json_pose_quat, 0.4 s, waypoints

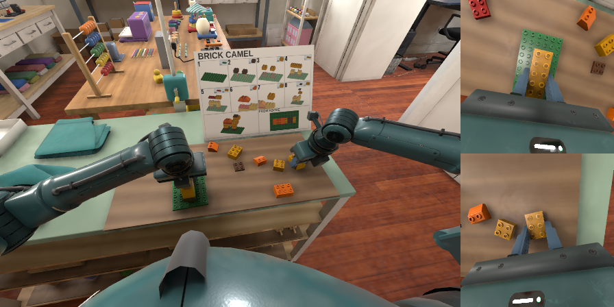R 468 -296 747, 33 6 -94, 16 -99 -1, 31. L 441 50 781, 39 1 -92, 3 -100 1, 31. Base. Camera 108 -14 1206, 68 -12 -72, -17 -99 0
{"right": {"position": [0.468, -0.296, 0.747], "rotation": [0.017, -0.982, -0.079, -0.170], "gripper": 0.031}, "left": {"position": [0.441, 0.050, 0.781], "rotation": [0.000, -0.980, -0.015, -0.198], "gripper": 0.031}, "base": [0.000, 0.000, 0.000]}

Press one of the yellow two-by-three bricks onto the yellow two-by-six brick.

{"right": {"position": [0.468, -0.296, 0.751], "rotation": [0.017, -0.982, -0.080, -0.170], "gripper": 0.000}, "left": {"position": [0.441, 0.050, 0.779], "rotation": [0.001, -0.980, -0.015, -0.196], "gripper": 0.000}}
